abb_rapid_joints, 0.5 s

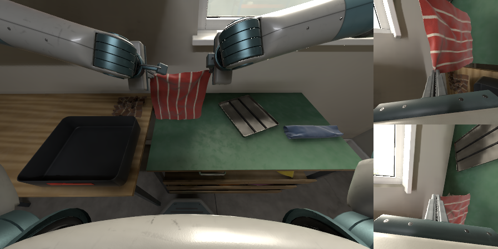R joints 117 31 -100 134 -122 89 14, 605 -102 360, 79 1 -61, -61 -1 -79, 2. L joints 120 37 -109 138 54 -83 16, 604 150 338, 79 1 -61, -61 0 -79, 2. Torso joints 698. Base. Head 0 52. Camera 131 0 616, 61 0 -79, 0 -100 0
T_ROB_R: MoveAbsJ [116.5,31.4,-99.8,134.0,-122.3,89.0,14.4], vmax, fine, tool0;
T_ROB_R: g_MoveTo 1.7;
T_ROB_L: MoveAbsJ [120.2,37.2,-108.5,137.5,54.5,-83.4,15.9], vmax, fine, tool0;
T_ROB_L: g_MoveTo 2.4;
Set_torso [698.5];
Set_base [0.0,0.0,0.0];
Set_head [0.1,52.0];

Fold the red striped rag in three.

T_ROB_R: MoveAbsJ [116.4,31.8,-97.3,133.4,-106.5,86.9,12.2], vmax, fine, tool0;
T_ROB_R: g_MoveTo 0.7;
T_ROB_L: MoveAbsJ [121.2,37.4,-107.3,137.3,70.3,-80.3,12.8], vmax, fine, tool0;
T_ROB_L: g_MoveTo 0.0;
Set_base [0.0,-0.1,0.0];
Set_head [0.2,52.0];
